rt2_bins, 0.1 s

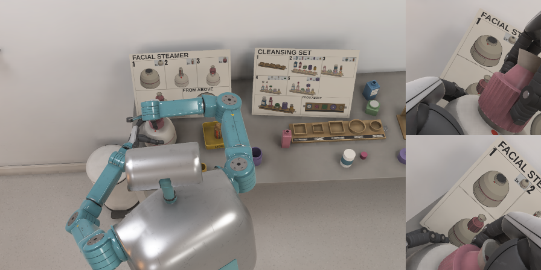R 564 -159 149, 0 1 -100, 85 -53 -1, 52, tips 13 11 124, 21 78 125, 4 78 125. L 562 -147 82, -8 -94 -34, -100 9 -1, 96, tips 16 20 119, 22 -113 119, 5 -115 121. Base. Camera -472 162 1604, 49 -25 -83, -52 -85 -5

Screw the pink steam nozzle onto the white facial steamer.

0 128 128 128 128 128 87 156 128 128 128 128 128 128 128 128 128 128 128 128 128 128 128 0 128 128 128 128 128 128 128 128 128 128 128 128
